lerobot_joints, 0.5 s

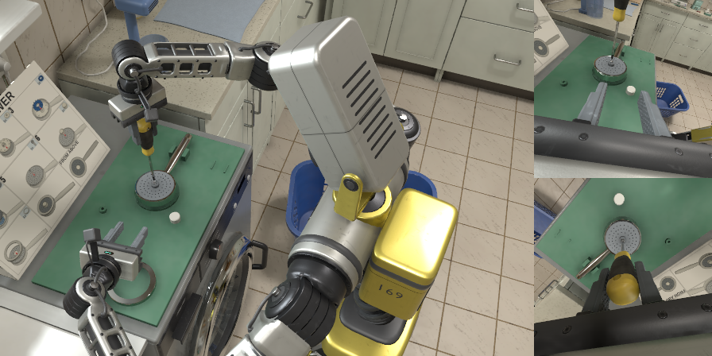R joints 100 5 -81 52 -89 104 -113, 548 -37 1081, 0 0 -100, 34 94 0, 33. L joints 33 55 -34 102 -61 54 -61, 468 145 994, 23 -91 -34, -97 -25 0, 44. Torso joints 412. Base. Camera -57 604 1996, 26 -57 -78, -89 -46 3
{"right_j1.pos": 99.7, "right_j2.pos": 5.2, "right_j3.pos": -80.7, "right_j4.pos": 51.5, "right_j5.pos": -88.6, "right_j6.pos": 103.8, "right_j7.pos": -112.8, "right_grip.pos": 30, "left_j1.pos": 33.4, "left_j2.pos": 55.3, "left_j3.pos": -34.3, "left_j4.pos": 102.3, "left_j5.pos": -60.6, "left_j6.pos": 54.0, "left_j7.pos": -61.2, "left_grip.pos": 40, "t1.pos": 412.3, "forward.pos": 0.0, "left.pos": 0.0, "turn_left.pos": 0.0}

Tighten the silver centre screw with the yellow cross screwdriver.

{"right_j1.pos": 99.1, "right_j2.pos": 5.4, "right_j3.pos": -80.9, "right_j4.pos": 52.3, "right_j5.pos": -88.8, "right_j6.pos": 103.2, "right_j7.pos": -113.9, "right_grip.pos": 21, "left_j1.pos": 33.4, "left_j2.pos": 55.3, "left_j3.pos": -34.3, "left_j4.pos": 102.3, "left_j5.pos": -60.6, "left_j6.pos": 54.0, "left_j7.pos": -61.2, "left_grip.pos": 40, "t1.pos": 412.3, "forward.pos": 0.0, "left.pos": 0.0, "turn_left.pos": 0.0}
